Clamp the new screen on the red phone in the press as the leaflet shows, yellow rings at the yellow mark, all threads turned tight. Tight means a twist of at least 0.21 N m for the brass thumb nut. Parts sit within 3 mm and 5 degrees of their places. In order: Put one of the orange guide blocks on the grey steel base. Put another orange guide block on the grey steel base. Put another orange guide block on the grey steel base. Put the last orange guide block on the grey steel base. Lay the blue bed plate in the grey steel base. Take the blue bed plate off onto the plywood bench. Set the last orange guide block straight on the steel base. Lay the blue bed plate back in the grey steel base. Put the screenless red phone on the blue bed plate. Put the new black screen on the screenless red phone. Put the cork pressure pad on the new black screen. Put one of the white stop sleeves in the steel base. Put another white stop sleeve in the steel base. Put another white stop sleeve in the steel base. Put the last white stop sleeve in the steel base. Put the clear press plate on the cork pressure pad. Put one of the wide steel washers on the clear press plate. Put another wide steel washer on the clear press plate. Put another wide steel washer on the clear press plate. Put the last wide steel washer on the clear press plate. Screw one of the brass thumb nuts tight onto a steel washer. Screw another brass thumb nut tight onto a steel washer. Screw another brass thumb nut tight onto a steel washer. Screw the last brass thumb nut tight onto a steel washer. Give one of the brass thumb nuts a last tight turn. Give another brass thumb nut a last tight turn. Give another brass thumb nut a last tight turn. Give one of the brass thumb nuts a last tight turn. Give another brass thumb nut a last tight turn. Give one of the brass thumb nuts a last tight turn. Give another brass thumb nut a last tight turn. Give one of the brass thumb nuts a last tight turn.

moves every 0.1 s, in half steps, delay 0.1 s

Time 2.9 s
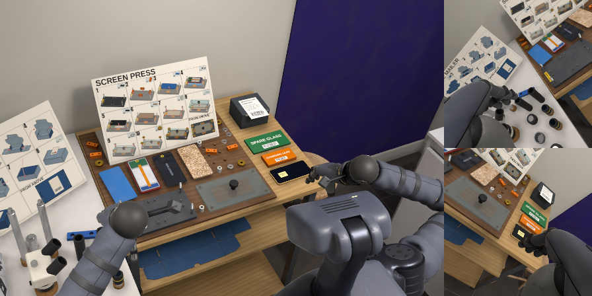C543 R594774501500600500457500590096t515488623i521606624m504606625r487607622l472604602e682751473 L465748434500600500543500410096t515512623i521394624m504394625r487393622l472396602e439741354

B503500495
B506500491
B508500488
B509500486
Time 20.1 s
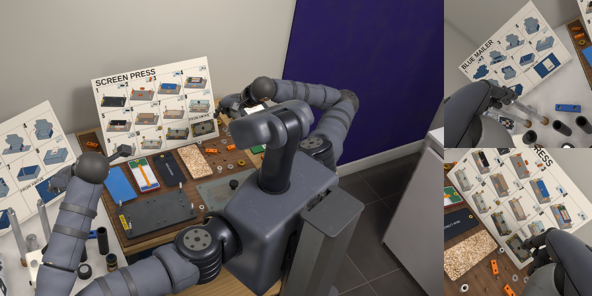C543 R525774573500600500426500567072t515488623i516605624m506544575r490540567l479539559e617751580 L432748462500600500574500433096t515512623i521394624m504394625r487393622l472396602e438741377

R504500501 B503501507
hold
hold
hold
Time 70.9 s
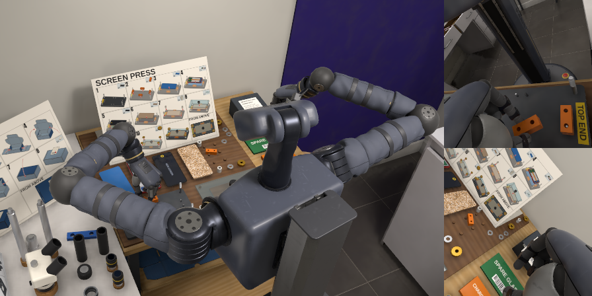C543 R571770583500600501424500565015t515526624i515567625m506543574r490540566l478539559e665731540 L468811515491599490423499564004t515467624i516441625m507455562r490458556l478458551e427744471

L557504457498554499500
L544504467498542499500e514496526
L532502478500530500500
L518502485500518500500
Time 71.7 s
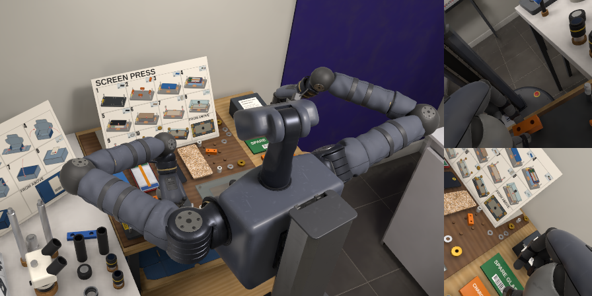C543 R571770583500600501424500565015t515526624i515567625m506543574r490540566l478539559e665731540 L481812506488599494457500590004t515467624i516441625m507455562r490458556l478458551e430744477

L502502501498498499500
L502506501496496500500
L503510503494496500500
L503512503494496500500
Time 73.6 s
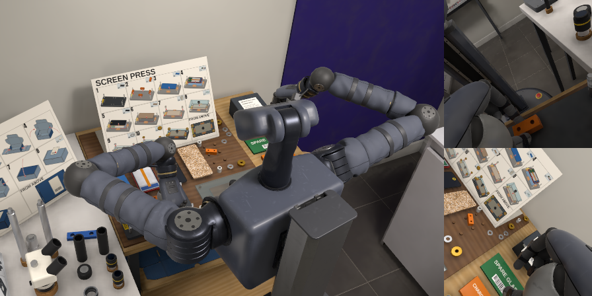C543 R570771583500600501424499565015t515526624i515567625m506543574r490540566l478539559e664732541 L481818506488599490454504589004t515467624i516441625m507455562r490458556l478458551e431748479

R457534505500516500500 Lt500501500i500499500r500501500
R446544508500526500500 L500496500t500502500i500498500r500501500
R433552509500534500500 L498486499500496500500t500503500i499497500
R424558510500538500500 L494474498501490498500t500505500i499495500m500500501r500500501l500500501
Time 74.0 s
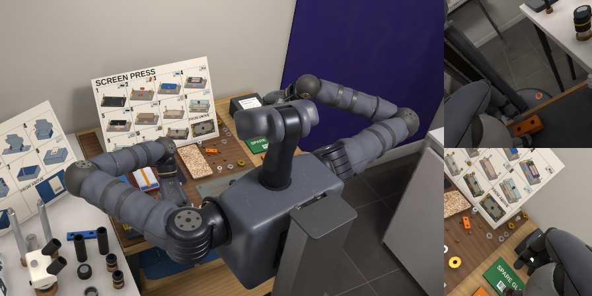C543 R559780585500600500437500577015t515526624i515567625m506543574r490540566l478539559e653752556 L481817506488599489453504588008t515469624i515438625m507455562r490458556l478458551e431747479

R417560510500540500500 L484466496501474498500m500501505r500500503l500502504
R417560510501540498500 L475462493503456499500i500497500m500503505r500501504l500501503
R418560508503540499500 L467456490503444499500t500501500m500503506r500501507l501501504e463478427
R418560508503540499500 L464450487503436499500i500499500m500500506e466472415
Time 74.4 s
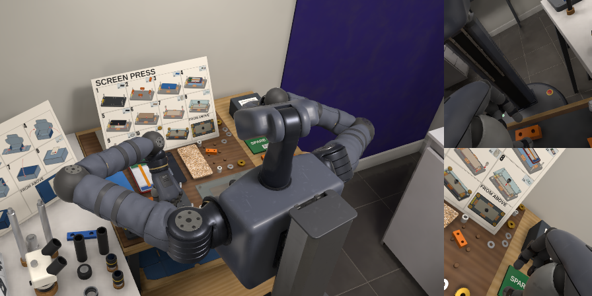C543 R542793587500600500462500592015t515526624i515567625m506543574r490540566l478539559e627773568 L477809505492599488430503571013t515473624i515434625m507457567r490459561l478459554e425744467

R419562510502540501500 L464448487503434499500m500499505r500501504l501502504e468476407
R421562511500538500500 L466448487503434497500r500500502e475480405
R429556508500534500500 L464450487503434499500m499500502r500500502l501501503e481482401
R438550507503530499500 L464448489504432500500m499500502e488486400
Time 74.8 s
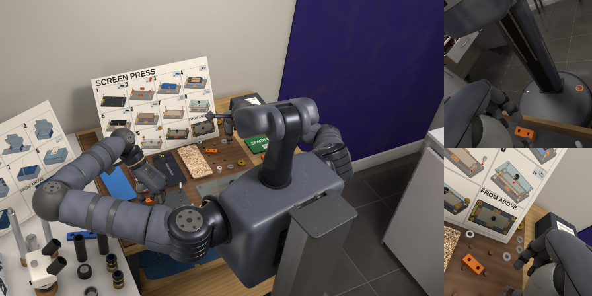C543 R525805589500600499489501599015t515526624i515567625m506543574r490540566l478539559e605784570 L469797502499599488404503529014t515473624i515433625m507457572r490460565l479461558e419739447

R453536506503524499500 L466446489504432500500e495488400
R469524503500516500500 L466446487504434501500l500500501e501484404
R485512501500508500500 L467448486502434501500
L466448487502434501500
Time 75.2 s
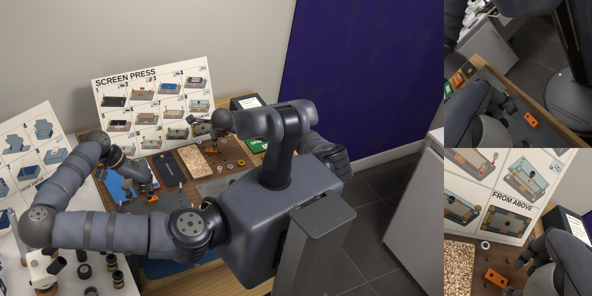C543 R518811590501600500502500600015t515526624i515567625m506543574r490540566l478539559e594787569 L462786500504600492402502479014t515473624i515433625m506457574r490460566l479461560e419736426

L466448487502434501500
L466448487503434503500
L466448487503434503500
L466448487501434503500
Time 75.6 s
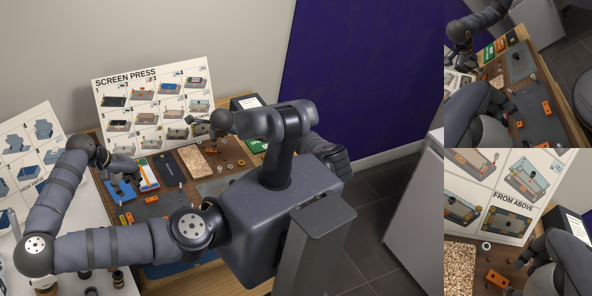C543 R518811590500600500502500600015t515526624i515567625m506543574r490540566l478539559e594787569 L455775497505600496424502435014t515473624i515433625m506457574r490460566l479461560e423737408

L466448487501432503500
L466448487500432504500
L466448487500434504500
L468448488499434502500
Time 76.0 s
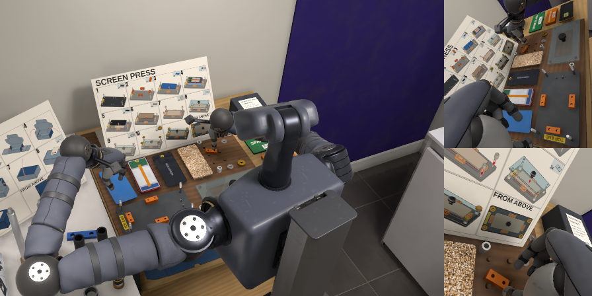C543 R518811590500600500502500600015t515526624i515567625m506543574r490540566l478539559e594787569 L447763495504600499465501406014t515473624i515433625m506457574r490460566l479461560e428739398

L467448490499434502500
L467448490499434504500
L472452490499440504500
L476458491499448504500
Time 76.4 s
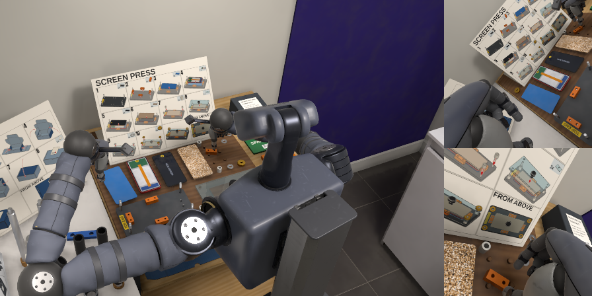C543 R518811590500600500502500600015t515526624i515567625m506543574r490540566l478539559e594787569 L440753492502600501512500401014t515473624i515433625m506457574r490460566l479461560e428738396

L481468495499460502500
L486480497497472501500
L494490498497486501500
L498496499
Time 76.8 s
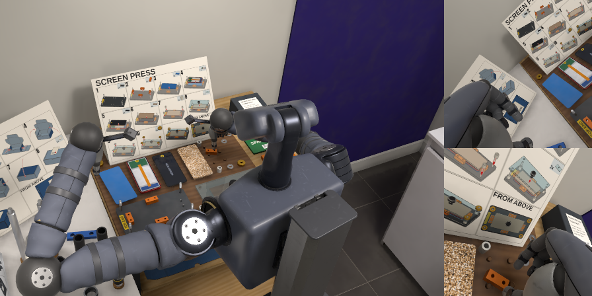C543 R518811590500600500502500600015t515526624i515567625m506543574r490540566l478539559e594787569 L437748491501600500534500406014t515473624i515433625m506457574r490460566l479461560e427736399

R500500500
hold
R500504500
R502526501499500502500
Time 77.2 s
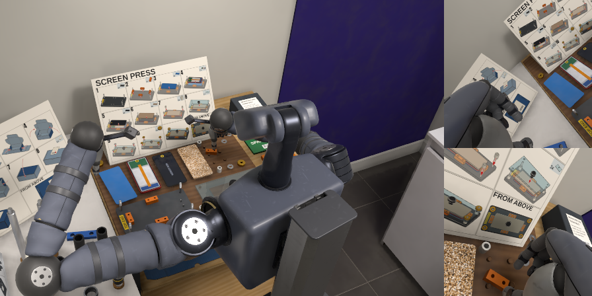C543 R518811590500600500502500600015t515526624i515567625m506543574r490540566l478539559e594787569 L437747491500600500534499406014t515473624i515433625m506457574r490460566l479461560e427736399

R502546501e515512493
R502544501 Le504494495
R500532500
R500522500
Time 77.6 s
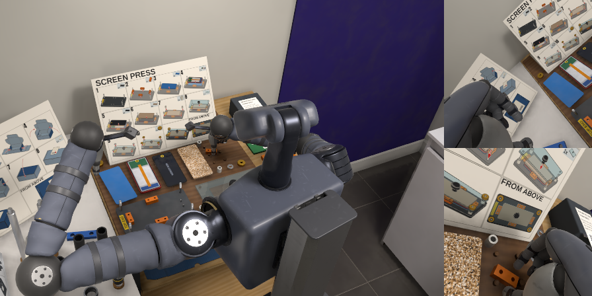C543 R518820590500600500502500600015t515526624i515567625m506543574r490540566l478539559e597790567 L437747491500600500534500406014t515473624i515433625m506457574r490460566l479461560e428735398

R500514500
hold
hold
Rt500505500i500498500
Rt500506500i500497501
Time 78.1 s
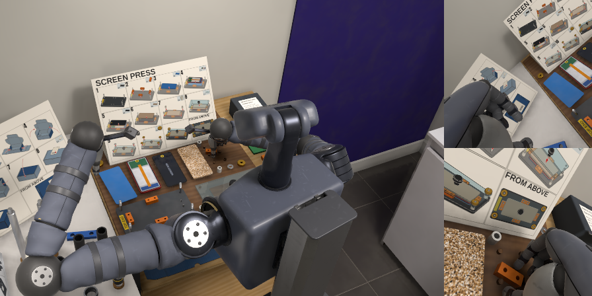C543 R518822590500600500502500600014t515526624i515567625m506543574r490540566l478539559e597790567 L437748491500600499534499406014t515473624i515433625m506457574r490460566l479461560e428735398

hold
Rt500505500i500496500
Rt500504500i501493500
Rt500504500
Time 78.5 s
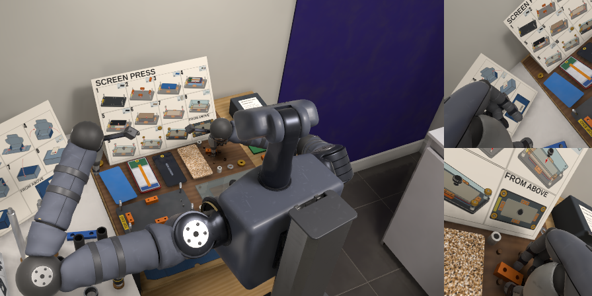C543 R518822590500600500502500600006t515532625i515563626m506543574r490540566l478539559e597790567 L437748491500600499534499406014t515473624i515433625m506457574r490460566l479461560e428735398

Rt500505500i501493500
Rt500503499i501495498
Rt500508497i501490496m500500499r500500499l501500499
Rt501513495i502485494m500500497r500500497l501500497
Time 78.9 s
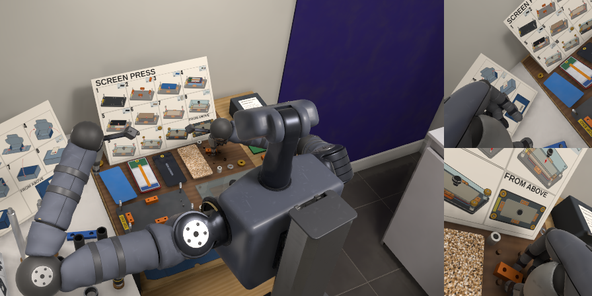C543 R518822590500600500502500600004t515533625i516560626m506543574r490540566l479539559e597790567 L437748491500600499534499406014t515473624i515433625m506457574r490460566l479461560e428735398

R500500500500498500500t501515495i502485495
R500486500m500500497r500500497
R499468497500494500500m500500497r500500497l501500498
R493454485500476500500m500500497l501500498
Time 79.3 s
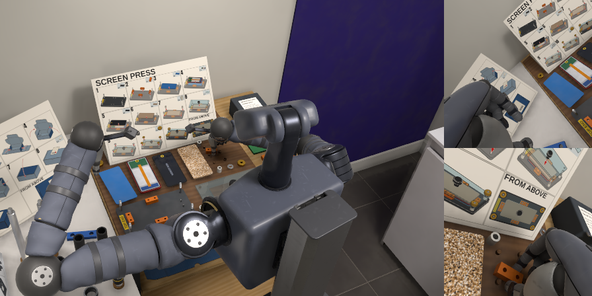C543 R518819590500600500500500600003t515534624i516560625m506544570r490540562l479539556e597789567 L437748491500600499534499406014t515473624i515433625m506457574r490460566l479461560e428735398

R488448468500456500500m500500497r500500497l500500498
R479456447500442500500m500500497r500500497l500500498
R472468427500434500500e514482509
R469478418500430500500m500500497r500501497l500501498e510484508
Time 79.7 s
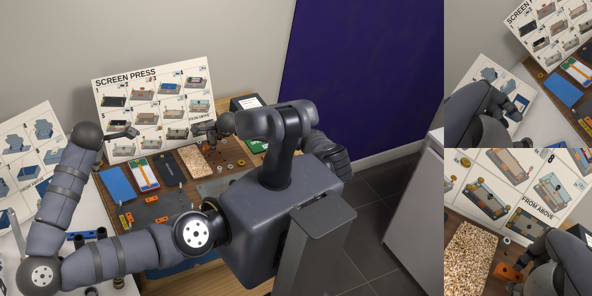C543 R514810579500600500461500592003t515534624i516560625m507544567r490540559l479539554e600785570 L437747491500600499534499406014t515473624i515433625m506457574r490460566l479461560e428735398

R465484417500430500500
R466490415500430500500
R466490415497430501500t502515495m500501498r500501499l500501499
R466490415497430501500
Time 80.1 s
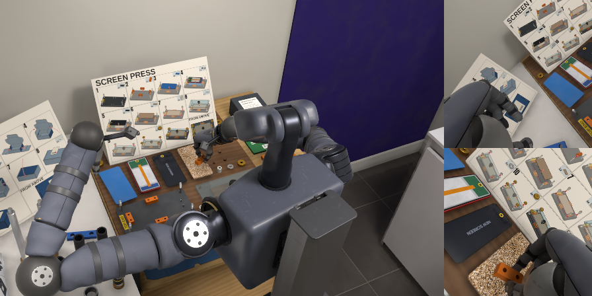C543 R506807561500600501420500560003t515534624i516560625m507544564r490541557l478541552e599784571 L437748491500600499534499406014t515473624i515433625m506457574r490460566l479461560e428735398

R466490415499430502500
R466492415500430500500r499501499l500501499
R466492415498430499500
R465498417498430499500
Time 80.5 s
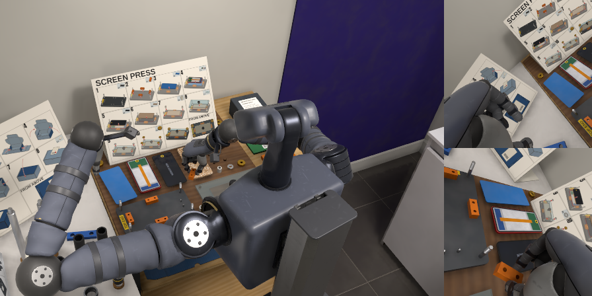C543 R499805542500600501401500512003t515534624i516560626m507545563r490542556l478542551e593783571 L437748491500600499534499406014t515473624i515433625m506457574r490460566l479461560e428735398

R466508419497432501500
R472522432497438501500
R480534452500448500500e474504495
R488536474500464500500e489504496
